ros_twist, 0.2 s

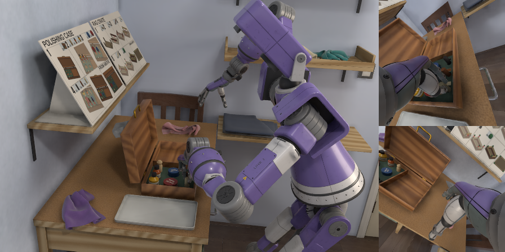R 310 -454 232, 0 0 -100, 100 0 0, 96, tips 15 -12 123, 21 106 124, 4 106 125, -13 107 122. L 397 -42 66, 2 -2 -100, -37 93 -2, 8, tips 15 -34 124, 24 -54 125, 6 -61 125, -10 -43 56. Base. Camera 367 1209 826, 3 -92 -39, -100 -5 5

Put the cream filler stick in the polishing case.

right_twist: {linear: {x: 0.000, y: 0.000, z: 0.000}, angular: {x: 0.00, y: 0.00, z: 0.00}}
right_gripper: {position: 0.096}
right_thumb: {thumb_x: 0.000, thumb_y: 0.000, thumb_z: 0.000}
right_index: {index_x: 0.000, index_y: 0.000, index_z: 0.000}
right_middle: {middle_x: 0.000, middle_y: 0.000, middle_z: 0.000}
right_ring: {ring_x: 0.000, ring_y: 0.000, ring_z: 0.000}
left_twist: {linear: {x: -0.001, y: 0.000, z: -0.022}, angular: {x: 0.00, y: 0.00, z: 0.00}}
left_gripper: {position: 0.000}
left_thumb: {thumb_x: 0.000, thumb_y: 0.000, thumb_z: 0.000}
left_index: {index_x: 0.000, index_y: 0.000, index_z: 0.000}
left_middle: {middle_x: 0.000, middle_y: 0.000, middle_z: 0.000}
left_ring: {ring_x: 0.000, ring_y: 0.000, ring_z: 0.000}
cmd_vel: {linear: {x: 0.000, y: 0.000}, angular: {z: 0.00}}
